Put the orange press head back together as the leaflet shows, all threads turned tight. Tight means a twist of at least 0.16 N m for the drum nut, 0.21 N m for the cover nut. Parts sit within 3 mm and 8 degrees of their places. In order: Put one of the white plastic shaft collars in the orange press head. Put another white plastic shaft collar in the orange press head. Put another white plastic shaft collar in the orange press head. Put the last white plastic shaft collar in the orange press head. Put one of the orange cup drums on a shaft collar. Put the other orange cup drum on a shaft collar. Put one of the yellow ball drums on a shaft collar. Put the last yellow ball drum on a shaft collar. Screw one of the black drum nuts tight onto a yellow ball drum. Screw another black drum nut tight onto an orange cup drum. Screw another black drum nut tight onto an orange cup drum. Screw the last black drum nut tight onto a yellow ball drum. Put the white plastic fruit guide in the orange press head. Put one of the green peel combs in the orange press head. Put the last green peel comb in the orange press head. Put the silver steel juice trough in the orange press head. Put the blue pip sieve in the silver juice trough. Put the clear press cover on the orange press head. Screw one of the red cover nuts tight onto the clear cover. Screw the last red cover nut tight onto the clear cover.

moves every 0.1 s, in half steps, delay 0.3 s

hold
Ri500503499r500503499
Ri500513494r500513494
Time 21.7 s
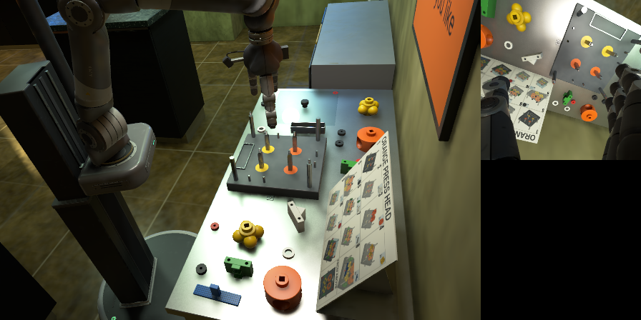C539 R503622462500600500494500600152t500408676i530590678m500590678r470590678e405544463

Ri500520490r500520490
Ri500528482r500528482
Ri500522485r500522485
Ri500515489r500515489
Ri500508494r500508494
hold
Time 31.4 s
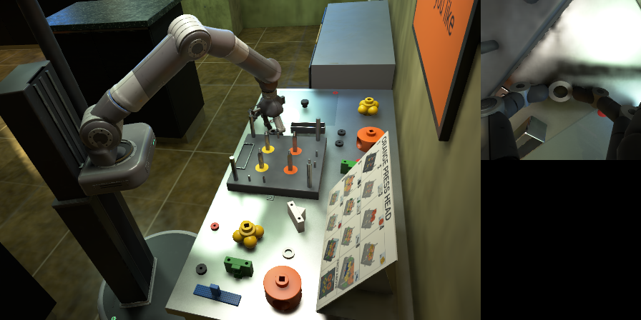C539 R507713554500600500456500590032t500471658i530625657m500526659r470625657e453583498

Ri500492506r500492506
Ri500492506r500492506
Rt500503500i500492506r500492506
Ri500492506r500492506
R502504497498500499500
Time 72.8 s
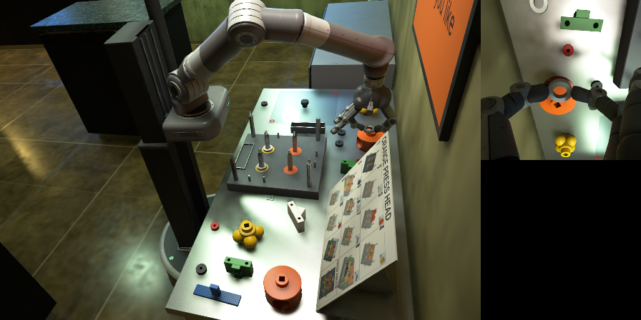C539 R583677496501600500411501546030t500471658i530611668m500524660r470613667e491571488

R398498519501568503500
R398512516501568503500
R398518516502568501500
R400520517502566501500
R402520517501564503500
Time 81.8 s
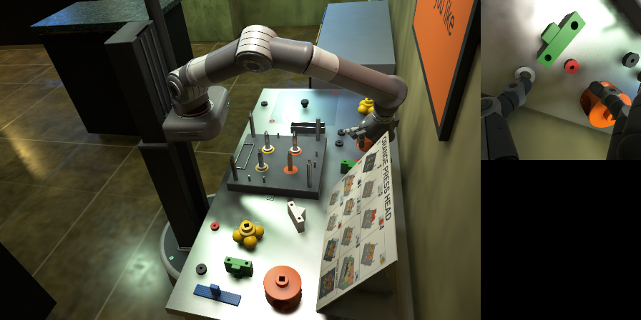C539 R586698483495598519474480595090t500442676i530622659m500556678r470625657e500590477

R506504483492492497500t500503500i500502498m500495501
R512510462484484495500t500511497m500487495
R516516451479480492500t500511496
R516520448478478491500t500511493i500503497m500488489
R512526462483484494500t500511489m500489486
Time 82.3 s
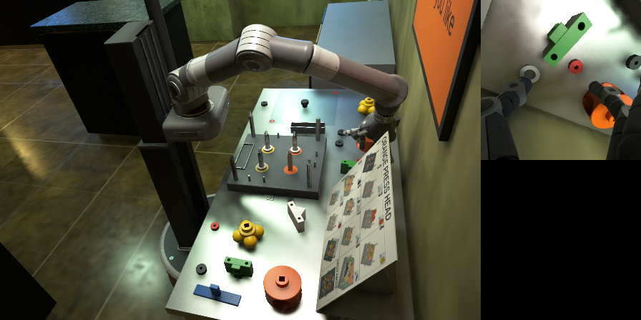C539 R587699479496599513468486594083t500445676i530622660m500551677r470625657e501590478

R507532481490492496500t500510487m500496493
R504522493497496498500t500504493m500496493
R499506497t500501497
Rt500499499
Rt500500498
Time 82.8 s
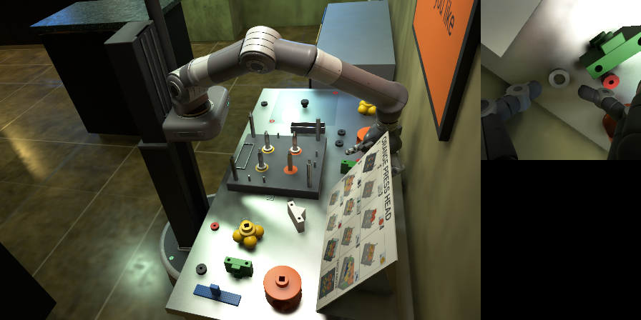C539 R590705470500600500456499590051t500462662i530621660m500536663r470625657e503592479

Rt500502497
Rt500501501i500503497m500498499
Rt500501503i500500499m500496498r500496503
Rt500501500i500505496m500501500r500499500
Rt500501498i500503497r500501499
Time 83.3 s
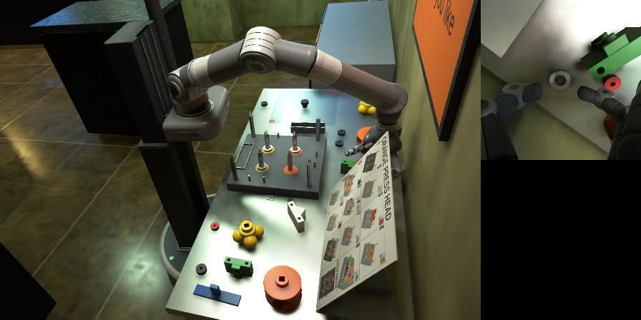C539 R590705470500600500456500590048t500463659i530621661m500534660r470625657e502592479

Ri500503497
R500502500i500505496
R498512499t500500499i500503497
R498524499i500503497
R498530499i500505496
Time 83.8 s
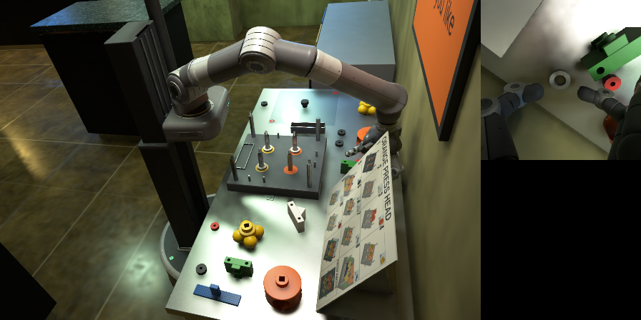C539 R590705470500600500456500590047t500464658i530618663m500534660r470625657e502592479

R500530500i500508493
R500524500
R500516500498500499500i500504496
R500508500
Rm500500501
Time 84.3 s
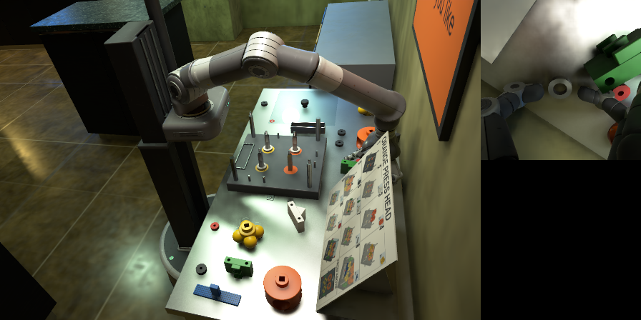C539 R590713470500600500456499590047t500464658i530624658m500534660r470625657e504596478

hold
hold
Rt500504500m500495501
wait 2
Rt500506500m500496501
Rm500496501
